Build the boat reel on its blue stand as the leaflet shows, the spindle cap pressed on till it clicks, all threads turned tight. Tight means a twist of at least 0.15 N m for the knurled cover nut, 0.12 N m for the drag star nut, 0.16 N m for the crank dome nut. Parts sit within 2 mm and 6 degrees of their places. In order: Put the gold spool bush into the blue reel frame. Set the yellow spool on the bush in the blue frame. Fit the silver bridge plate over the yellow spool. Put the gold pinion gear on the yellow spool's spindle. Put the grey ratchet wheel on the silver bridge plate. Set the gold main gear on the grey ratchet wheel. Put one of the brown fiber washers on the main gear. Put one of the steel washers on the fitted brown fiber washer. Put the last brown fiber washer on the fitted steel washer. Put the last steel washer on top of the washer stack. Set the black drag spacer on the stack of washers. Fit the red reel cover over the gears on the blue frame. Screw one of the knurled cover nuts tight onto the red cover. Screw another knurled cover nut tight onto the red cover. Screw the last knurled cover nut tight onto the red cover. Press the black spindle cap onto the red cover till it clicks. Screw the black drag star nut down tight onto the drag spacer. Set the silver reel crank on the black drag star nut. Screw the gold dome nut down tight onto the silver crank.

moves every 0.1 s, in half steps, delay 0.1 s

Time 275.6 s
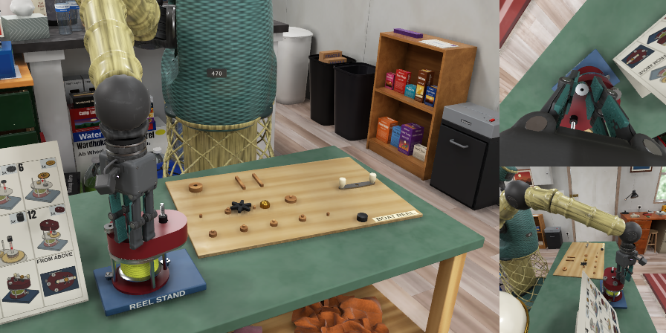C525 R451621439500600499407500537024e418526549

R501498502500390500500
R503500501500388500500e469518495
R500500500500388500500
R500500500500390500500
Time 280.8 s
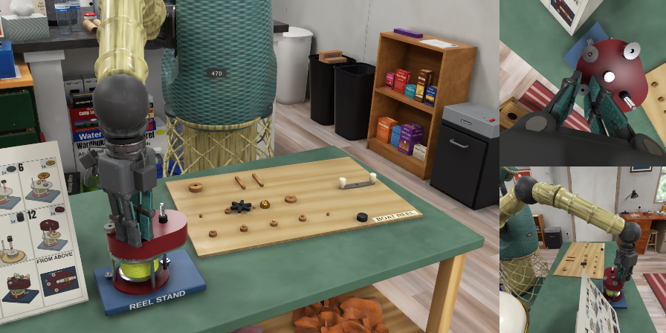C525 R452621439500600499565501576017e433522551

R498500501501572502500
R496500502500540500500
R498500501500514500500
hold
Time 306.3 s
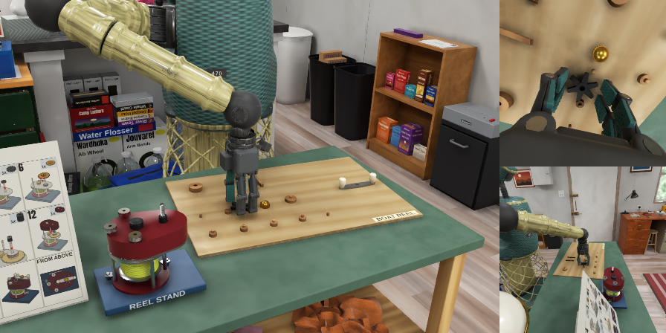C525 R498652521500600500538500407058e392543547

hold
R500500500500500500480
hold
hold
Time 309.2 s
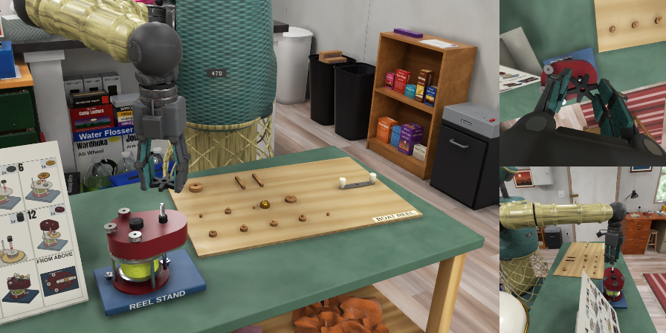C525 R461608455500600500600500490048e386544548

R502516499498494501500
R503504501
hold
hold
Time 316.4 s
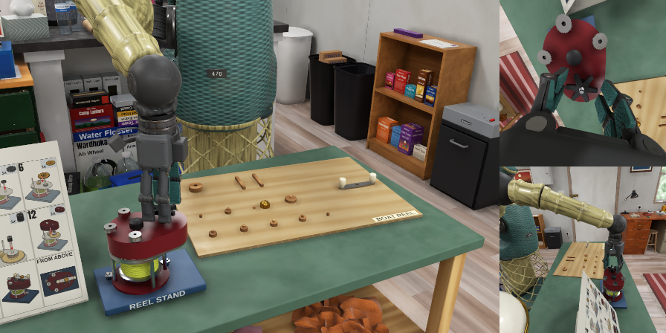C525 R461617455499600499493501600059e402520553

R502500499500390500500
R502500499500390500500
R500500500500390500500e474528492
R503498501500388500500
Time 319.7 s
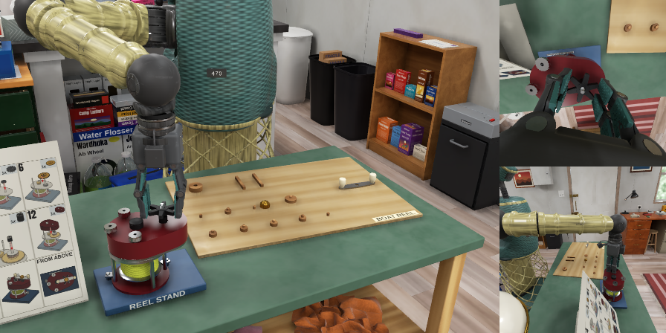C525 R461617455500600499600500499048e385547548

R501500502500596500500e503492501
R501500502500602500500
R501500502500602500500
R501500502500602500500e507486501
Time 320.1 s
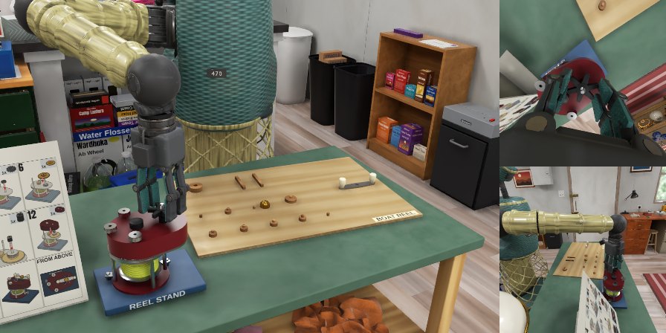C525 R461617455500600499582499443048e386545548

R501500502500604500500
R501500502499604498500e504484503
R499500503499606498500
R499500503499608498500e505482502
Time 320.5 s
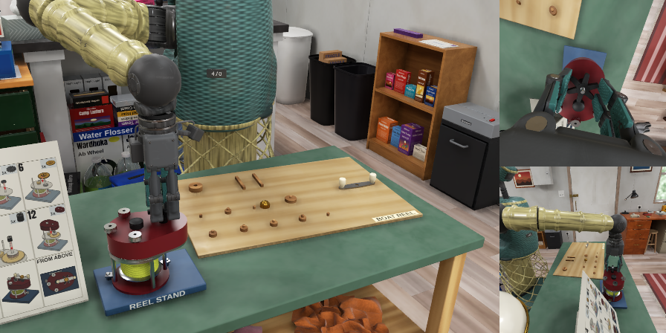C525 R461617455500600499519499402048e387541549

R499500503500608500500
R499500503500606500500e508484503
R501500502499606498500
R499500503499608498500
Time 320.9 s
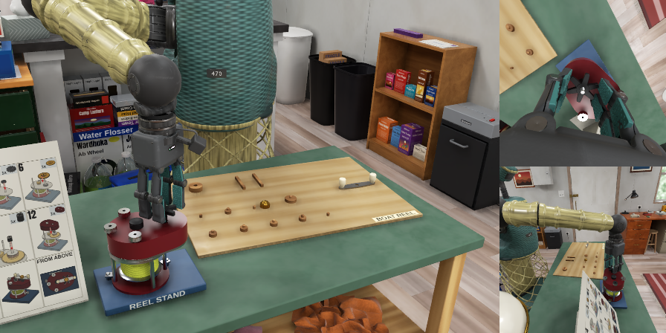C525 R461617455500600499435499424048e390536550

R500500504500608500500e512476506
R500500504500608500500
R500500504500608500500e513478505
R500500504502606499500
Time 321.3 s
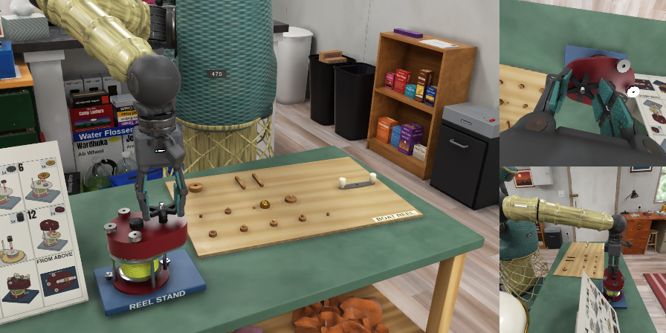C525 R461617455500600499401500484048e392532550

R500500504502606499500e516476506
R500500504500608500500
R500500504502608499500e520476506
R502500504502606499500
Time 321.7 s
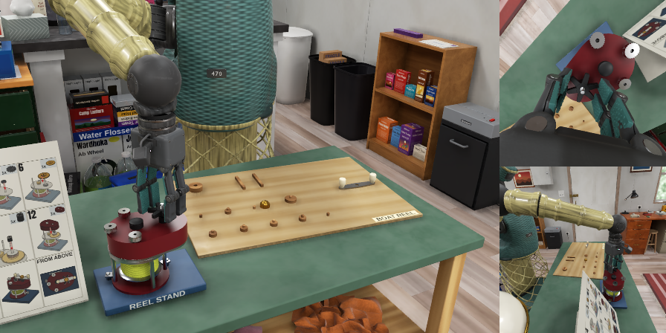C525 R461617455499600499419500559048e396526551

R502500504500606500500e520478506
R502500504500608500500
R500500504499608498500e523474507
R500500504500608500500
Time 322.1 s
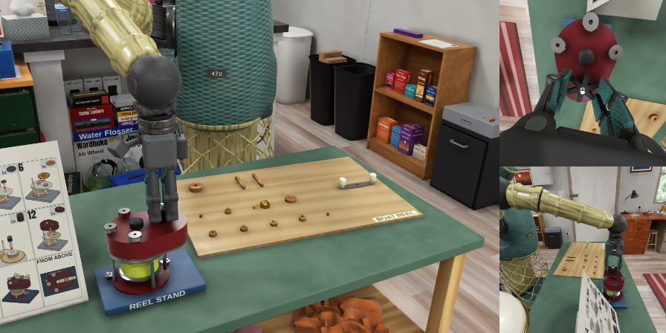C525 R461617455499600499497501600048e403520553

R499500503500600500500e528476507
R501500502500584500500
R501500502500558500500
R501500502500528500500
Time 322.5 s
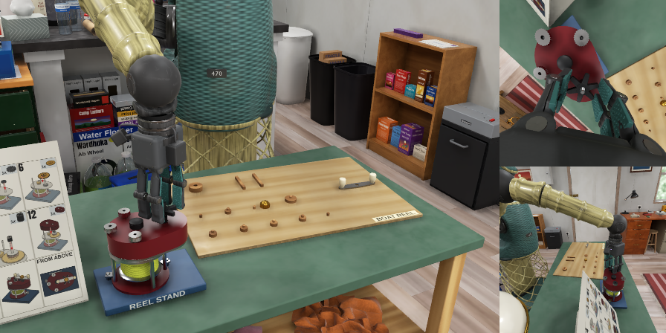C525 R461617455500600500560501580048e409516554

hold
hold
R499500503500500500511
hold
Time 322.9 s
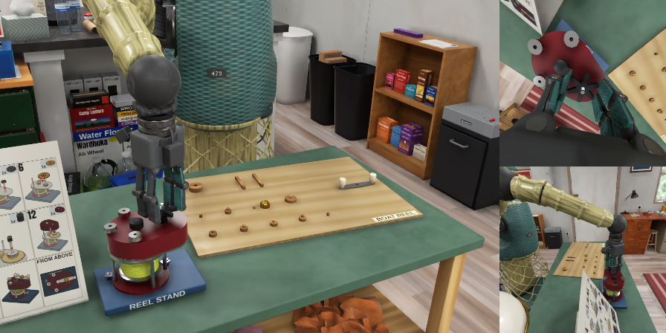C525 R461617455500600499566501576048e409515555

hold
hold
R502500499500498500500
R502500499500486500500
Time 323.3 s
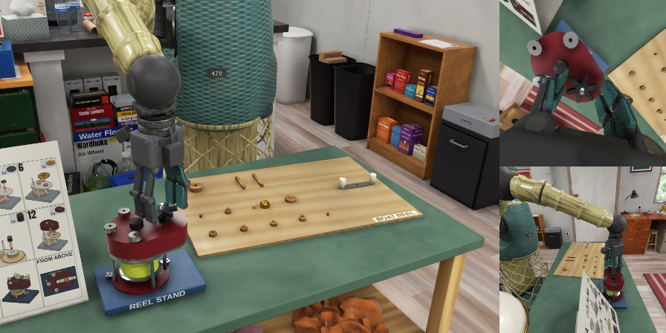C525 R461617455500600500566501576059e409515555

R500502500500468500500e485512496
R501502502500436500500
R501500502500406500500e468524493
R500498500500392500500
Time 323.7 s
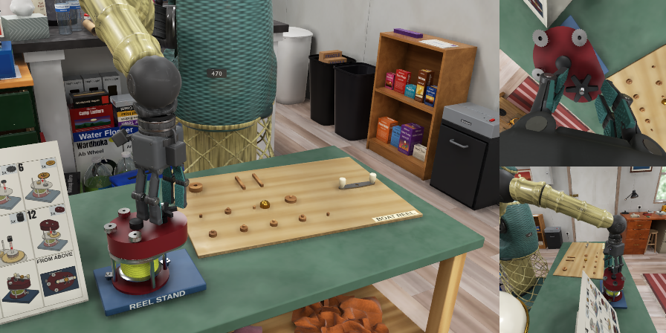C525 R461618455500600499536501593059e404519554

R500500500500390500500e467530491
R500500500500390500500
R500500500500390500500e472528493
R501500502500390500500
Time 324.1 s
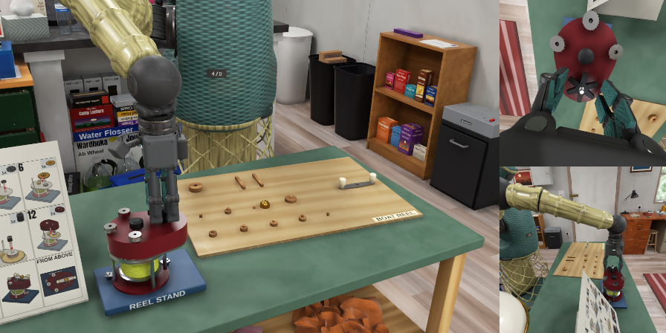C525 R461618455500600499456501590059e398525552

R503500501500388500500e477528493
R502498499500390500500
R500500500500394500500e478526495
R502498499500396500500
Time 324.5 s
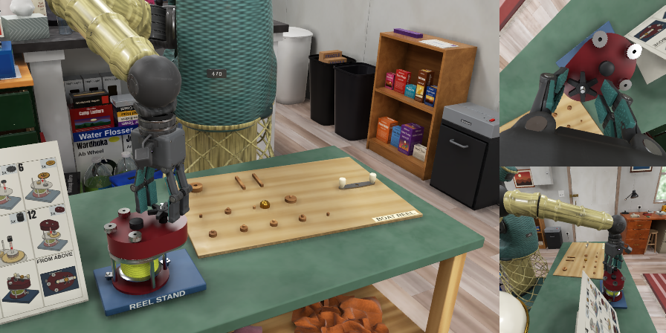C525 R461618455500600499404500529059e393530551

R500500500501394502500e484526494
R500500500500394500500
R500500500500396500500e483524497
R501500502498396501500
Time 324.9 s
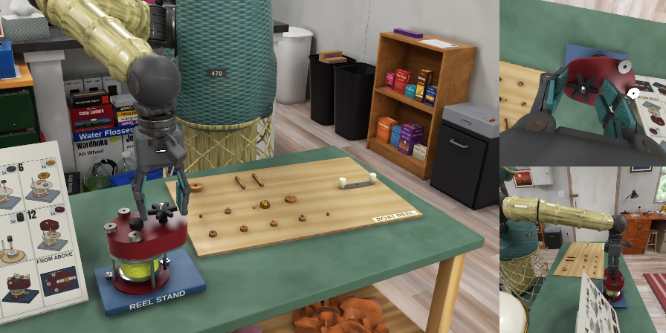C525 R461617455500600499408500462059e391534550

R503500501500394500500e488524497
R501500502500394500500
R500500500500394500500e489522496
R502498499500394500500
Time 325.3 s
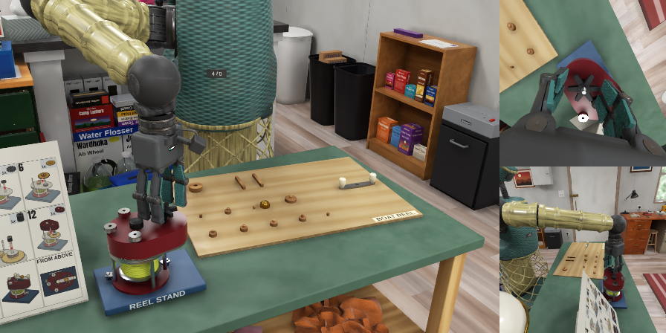C525 R461618455500600499462499408059e388539549

R500500500498396501500e491522495
R501500502498396501500
R500500500500394500500e492520497
R500498500501394502500
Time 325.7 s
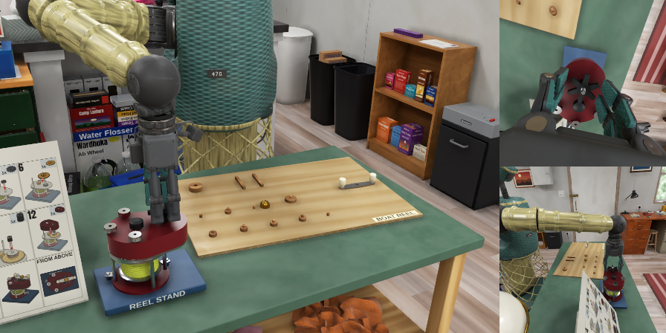C525 R461618455500600499538499408059e386543549

R500500500501394502500e496522495
R503500501500402500500
R500500500500426500500
R500500500500454500500
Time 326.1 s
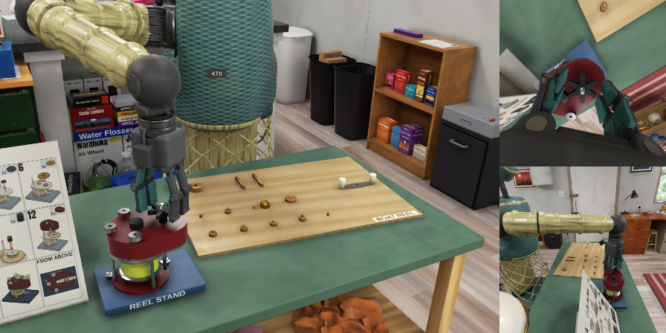C525 R461618455500600500594500467059e385547548

R503500501500478500500
hold
hold
R500498500500500500479
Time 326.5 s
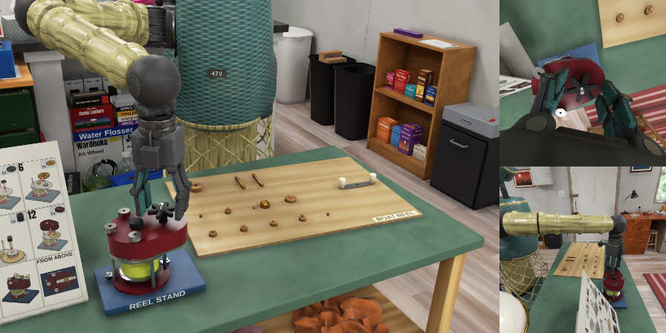C525 R461618455500600500598500481059e385547548

hold
hold
hold
R501500502500512500500
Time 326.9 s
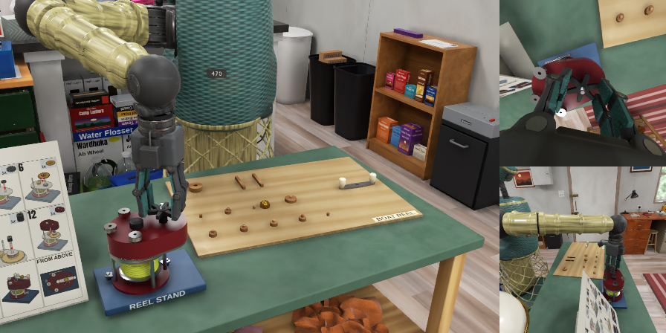C525 R461618455500600500598500482048e385547548

R501500502500552500500e519452507
R501500502500590500500e538412515
R501500502500606500500
R501500502500608500500
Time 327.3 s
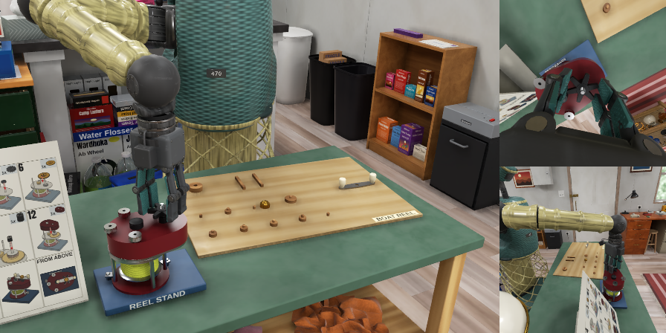C525 R461617455500600499580499440048e391535550

R499500503500608500500
R499500503500608500500
R499500503500608500500e518474505
R499500503500608500500
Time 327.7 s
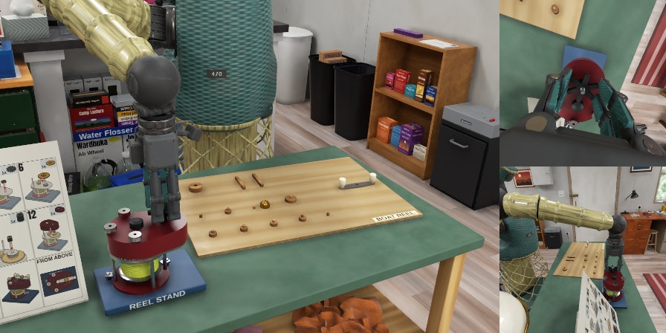C525 R461617455500600499523499403048e394529551

R499500503500608500500e522474505
R499500503500608500500
R499500503500608500500e521476508
R499500503500610500500
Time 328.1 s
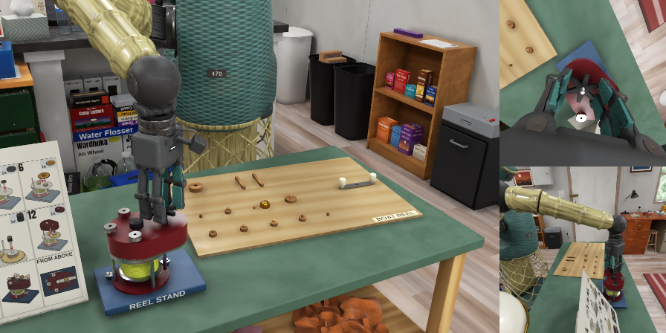C525 R461617455500600499447499415048e399524552

R499500503500614500500
R500502504500614500500e530472508
R500502504502612499500
R498502505502612499500
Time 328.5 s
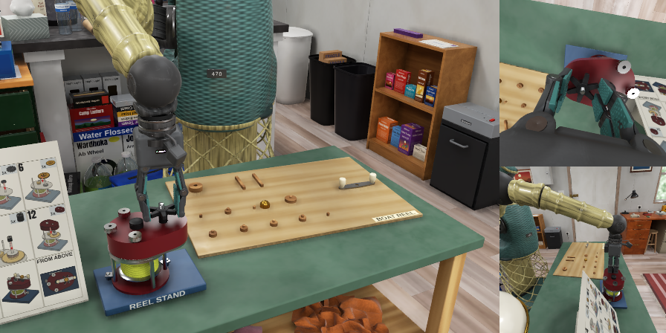C525 R461617455500600498402499482048e405518554

R500502504500614500500e537474509
R500502504502614499500
R500502504502612499500
R500502504500612500500e545478512
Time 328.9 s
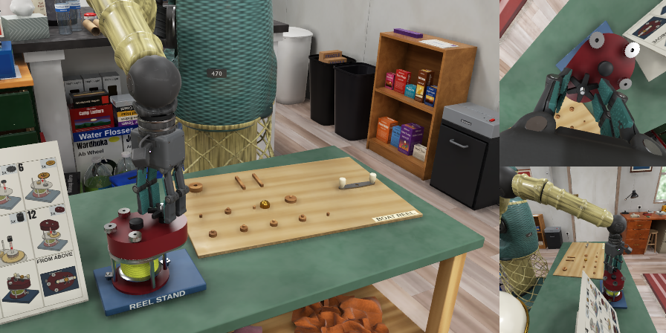C525 R461617455500600499420501561048e413513555

R500502504500614500500
R499502503502614499500
R499502503500612500500e549484510
R499502503500612500500
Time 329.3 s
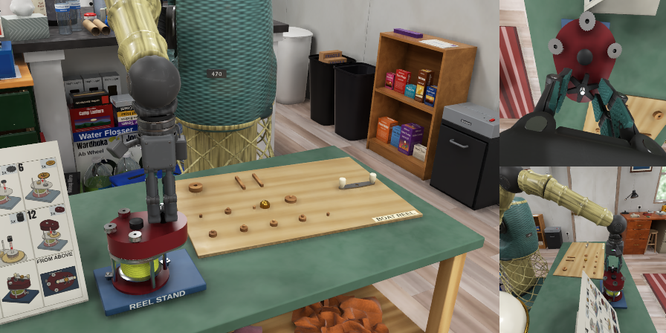C525 R461617455500600499491501600048e424509558

R499502503500600500500
R499500503500580500500
R499500503500550500500
R499500503501522502500
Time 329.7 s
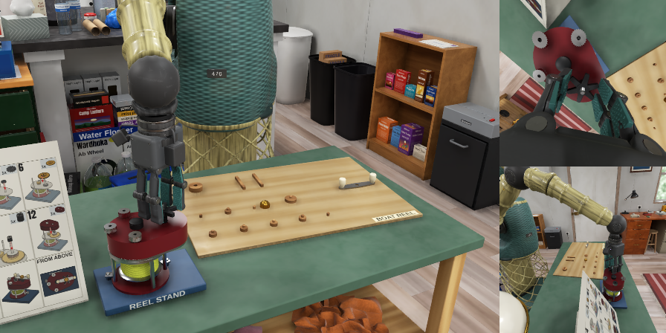C525 R461617455500600499559501581048e433506560

Re496502497
hold
hold
R499500503500500500511
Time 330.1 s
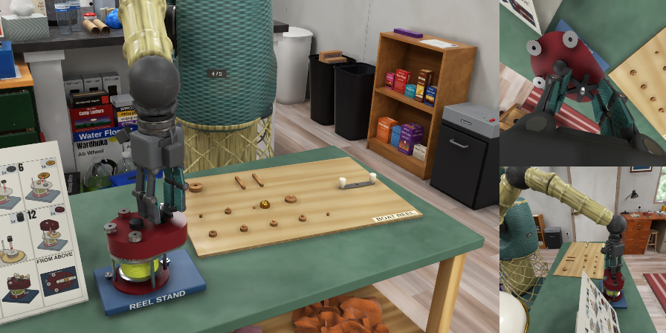C525 R461617455500600499567501575048e434506560

hold
hold
R500500500
hold
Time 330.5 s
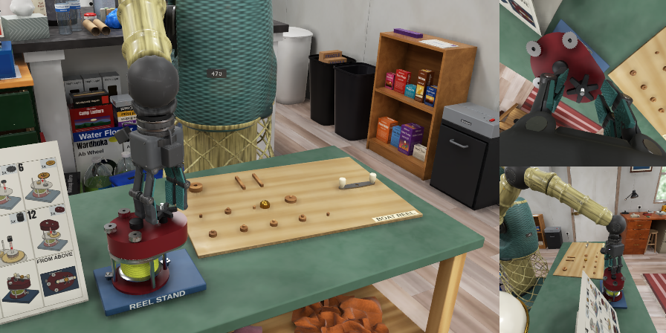C525 R461617455500600499567501575059e434506560

R500500500500488500500
R500502500500472500500
R500502500500444500500
R500500500501412502500
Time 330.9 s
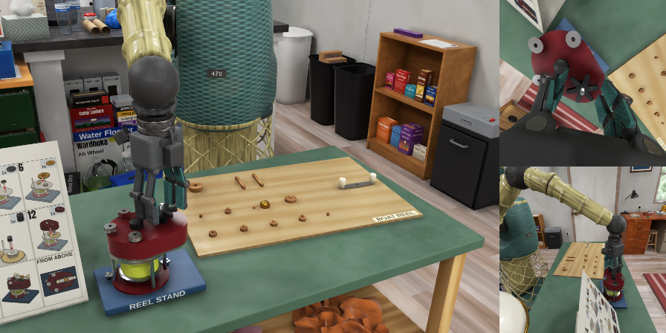C525 R461618455500600499559501581059e433506560

R500498500501394502500
R501498502500390500500e443516487
R501500502500390500500
R500500500500390500500
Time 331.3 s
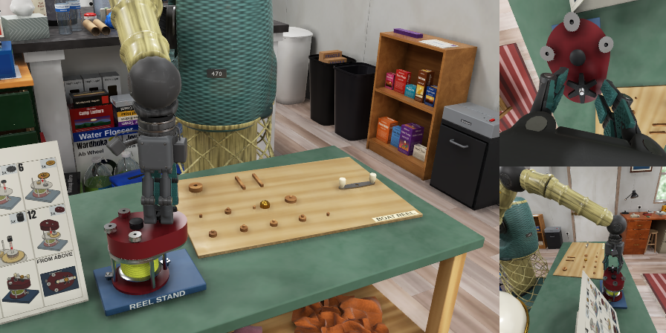C525 R461618455499600499481501598059e421509557

R502500499500388500500
R502498499500388500500e450524488
R501500502502390499500
R498500501502390499500
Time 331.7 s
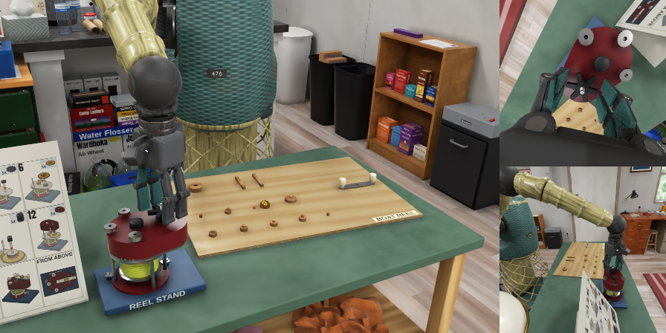C525 R461618455499600499415500552059e411514555

R502500499500390500500e460528490
R503500501500390500500
R500500500500390500500
R500500500500390500500e466528494
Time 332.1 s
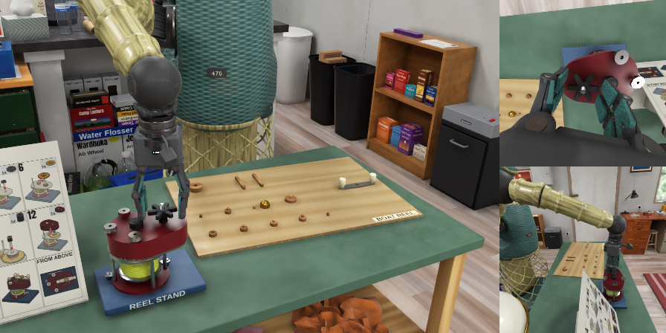C525 R461618455500600499404499473059e403520553

R501500502500390500500
R501500502500388500500
R500498500500388500500e472528493
R502500499500390500500
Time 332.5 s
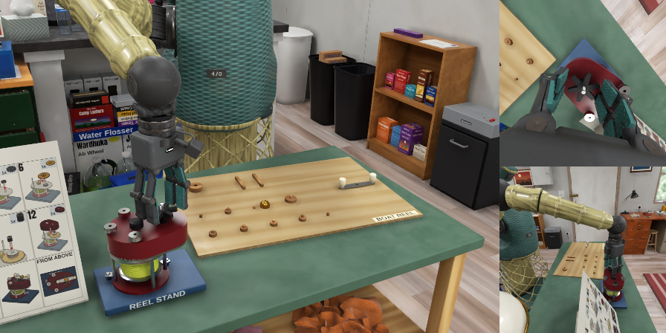C525 R461618455500600499446499416059e399524552

R500500500500392500500e477528493
R500500500500394500500
R502498499500394500500e480526496
R501500502500394500500
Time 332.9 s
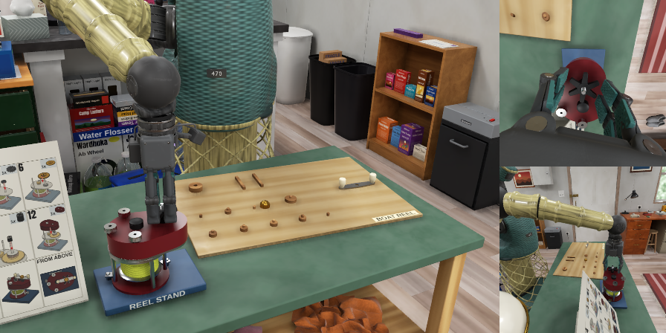C525 R461618455500600499533499406059e393531550

R500500500500396500500
R500500500500396500500e485526496
R503500501500406500500
R500500500500434500500
